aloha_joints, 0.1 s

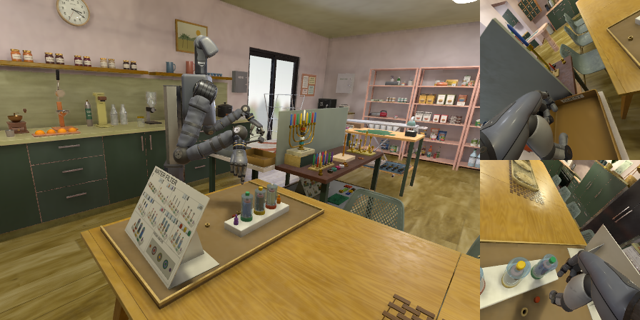R joints -23 9 30 136 -17 -107 67, 232 -472 966, 0 0 -100, -13 -99 0, 17, tips 15 24 125, 15 70 126, 6 43 74, -10 40 66, -21 39 60. L joints 4 32 12 117 51 -88 -21, 460 320 1018, 0 0 -100, -86 51 0, 28, tips 16 -17 107, 16 -77 108, 6 -44 74, -10 -40 66, -21 -39 59. Torso joints 838. Base. Camera 55 -1550 1361, 14 95 -27, 99 -14 3
[0.066, 0.551, 0.204, 2.037, 0.892, -1.539, -0.366, 0.29, 0.016, -0.017, 0.107, 0.016, -0.077, 0.108, 0.006, -0.044, 0.074, -0.010, -0.040, 0.066, -0.021, -0.039, 0.059, -0.406, 0.158, 0.521, 2.373, -0.302, -1.873, 1.171, 0.18, 0.015, 0.024, 0.125, 0.015, 0.070, 0.126, 0.006, 0.043, 0.074, -0.010, 0.040, 0.066, -0.021, 0.039, 0.060, 0.838, 0.000, 0.000, 0.000]

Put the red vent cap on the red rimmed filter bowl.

[0.064, 0.550, 0.204, 2.038, 0.892, -1.539, -0.366, 0.29, 0.016, -0.017, 0.106, 0.016, -0.076, 0.107, 0.006, -0.044, 0.074, -0.010, -0.041, 0.066, -0.021, -0.039, 0.059, -0.400, 0.104, 0.516, 2.342, -0.372, -1.879, 1.245, 0.18, 0.015, 0.024, 0.125, 0.015, 0.069, 0.126, 0.006, 0.043, 0.074, -0.010, 0.040, 0.066, -0.021, 0.039, 0.060, 0.838, 0.000, 0.000, 0.000]
